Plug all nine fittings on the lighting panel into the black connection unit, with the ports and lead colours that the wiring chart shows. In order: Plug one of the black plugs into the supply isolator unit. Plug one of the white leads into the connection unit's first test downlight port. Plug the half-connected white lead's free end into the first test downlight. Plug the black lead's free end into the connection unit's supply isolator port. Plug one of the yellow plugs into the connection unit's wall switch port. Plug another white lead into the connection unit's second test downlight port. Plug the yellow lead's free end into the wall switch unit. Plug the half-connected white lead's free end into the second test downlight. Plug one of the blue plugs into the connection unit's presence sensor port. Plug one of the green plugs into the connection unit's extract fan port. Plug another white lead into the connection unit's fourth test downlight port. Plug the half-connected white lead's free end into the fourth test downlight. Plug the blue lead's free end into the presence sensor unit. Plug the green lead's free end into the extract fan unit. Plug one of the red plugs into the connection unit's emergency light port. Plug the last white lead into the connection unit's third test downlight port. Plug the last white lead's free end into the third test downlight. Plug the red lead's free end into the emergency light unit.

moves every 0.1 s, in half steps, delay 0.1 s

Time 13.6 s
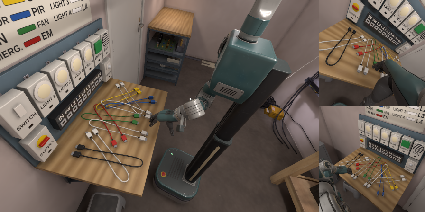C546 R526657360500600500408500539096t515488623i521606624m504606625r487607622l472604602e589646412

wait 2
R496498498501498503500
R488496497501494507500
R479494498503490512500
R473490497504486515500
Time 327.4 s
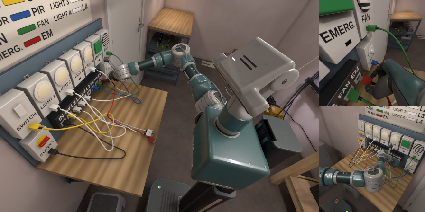C546 R438658446437578502512508599009t517530624i515562626m507545563r490543556l478542551e542593437

R501498498
hold
hold
hold
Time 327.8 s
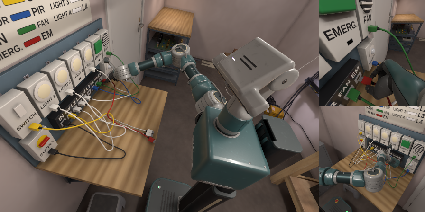C546 R438658446437578502510506599009t516530624i515562625m507545563r490543556l478542551e542593437

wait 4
R496498498498504504500
R494498499497508507500
R492498499498508506500
R494498499
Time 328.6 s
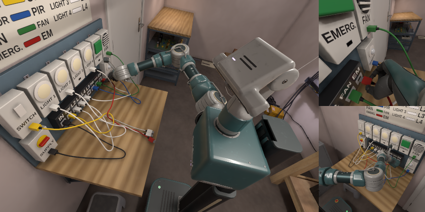C546 R436658447435576503514508599009t516530624i515562625m507545563r490543556l478542551e541594436

R492498499
R491498500
hold
hold
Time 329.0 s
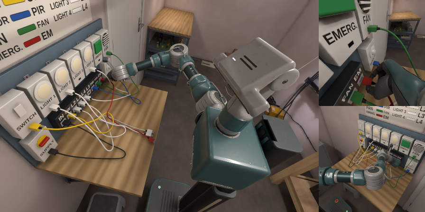C546 R435658447435576504515508599009t514530624i515562625m507545563r490543556l478542551e539594436

hold
R497498497
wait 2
R495498496
hold
R495496496
hold
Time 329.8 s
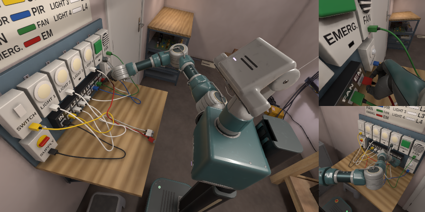C546 R435658447435576504515508598009t514530624i515562625m507545563r490543556l478542551e539594435

R496496500
R497498501
Rt504524492
R496500498
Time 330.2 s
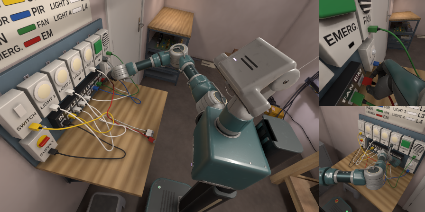C546 R435658447435576503515508598009t513530624i515562625m507545563r490543556l478542551e539594435

R496500498
R495500496
R496500494
hold
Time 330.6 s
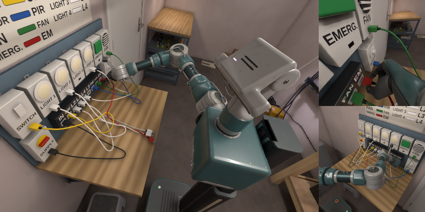C546 R435658447435576503515508598009t514530624i515562625m507545563r490543556l478542551e539594435

R497498497
hold
hold
R495496496t505528489i505472487
R493496497t506535484i507466482
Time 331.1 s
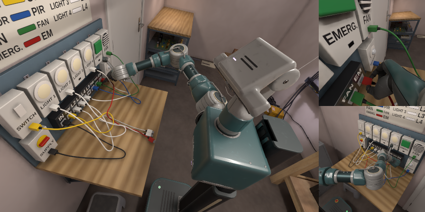C546 R435658447435576504515508598009t514530624i515562625m507545563r490543556l478542551e539594435

R489496495t506536483i507465481
R484496491t506537483i507464481
R481498488
R479496484
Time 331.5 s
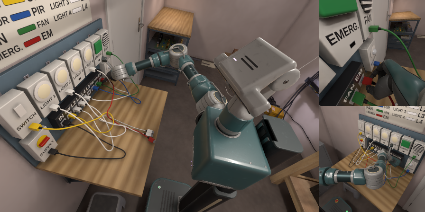C546 R434658447435576504516508598008t514531624i515562625m507545563r490543556l478542551e537594435

R475496483t506536483e476494490
R469496480
R468496479
R472498479
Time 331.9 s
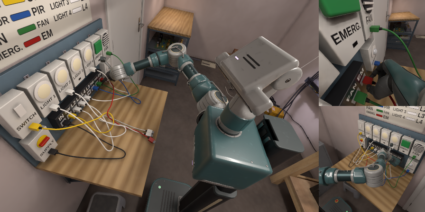C546 R432658446436577505517508598007t514534623i515565626m507545563r490543556l478542551e534593433

R474496480
Rt507530486
R485498489
R492498499
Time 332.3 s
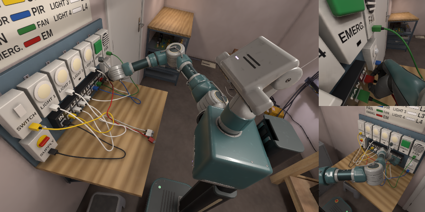C546 R431657445436577505517508598004t511538622i514570626m507545563r490543556l478542551e533593433

R499500506
R502500510
R501500507
Rt506531484
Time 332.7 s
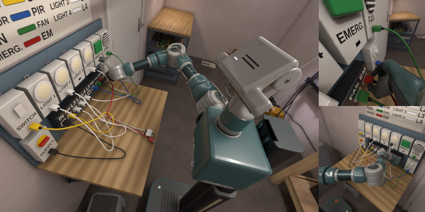C546 R432658446435576504515508598006t513536623i515567626m507545563r490543556l478542551e536593434

hold
Ri508460482
Rt505526489i506469488
R499498497t502510497i502490497
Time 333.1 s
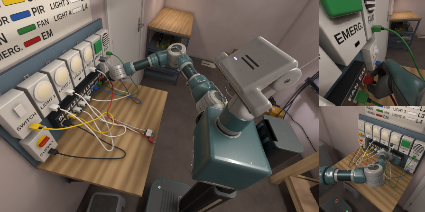C546 R432658447435576503515508599007t513534623i515565626m507545563r490543556l478542551e536593434

R501496494t500501500i500501500
R512488492t500500499i500502500
R528478490502500501500t500499500i500502500
R554464486502504501500t500498500i500502500
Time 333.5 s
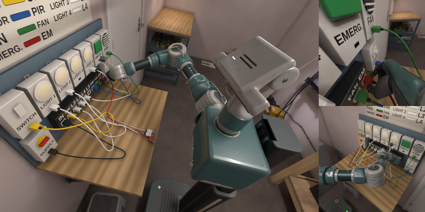C546 R434656446435576504515508599010t512533623i515569626m507545563r490543556l478542551e539593435

R575456483502510501500t500497500i500503499
R595452478500522500500t501495500i500500499m500499504r500499502l500499501e558492517
R607454475501534498500t502496501i500498500m500499506r500498506l501498505e552490512
R613454471503540499500t502497501i500497500m500500506r500499505l500498504
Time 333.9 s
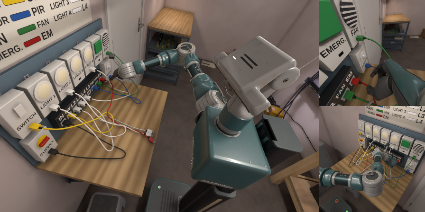C546 R452646442436576514529507595014t513528623i515570625m507544566r490542558l478541552e551591439

R614456469503544499500m500500503r500499503l501498504
R610458458503554497500t501499500m500500502r500500502l501499504
R602464446502564496500i500499500m500500502r500500502
R574476436502564496500r500500502l500501503e435446474
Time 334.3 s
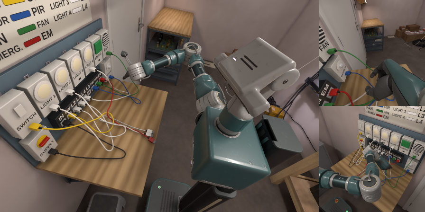C546 R475638435446576537561505579015t515527624i515568626m507544570r490541562l479539557e553590439

R548488436502562494500m500500502r500500502l500500502e413408454
R534492436502566494500m500500502r500500502e404394434
R532496427502576494500r500500502e399410421
R531496418502584494500m499500502e401434416
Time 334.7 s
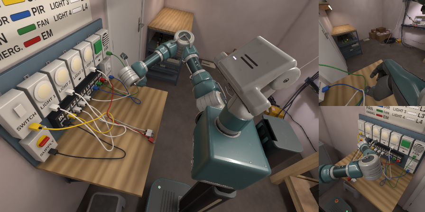C546 R483636425466576556587503549015t515526624i515568626m507544572r490541564l478539559e539575431

R529496412501588494500r500499501e413458423
R527498412501590494500r500499501e431478437
R529500414500590496500m500500501e448498458
R528500416498588495500e466508477
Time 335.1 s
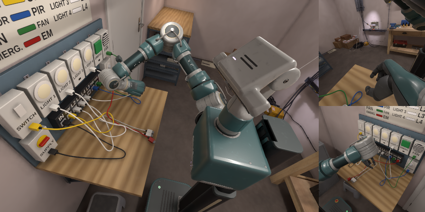C546 R491635406512575565599499483015t515526624i515568626m506544573r490540566l478539559e520565414

R529500419498588495500e483512493
R529500419498590495500m500500501e498518510
R529502419497590497500e519542541
R529506423496588498500e539562565
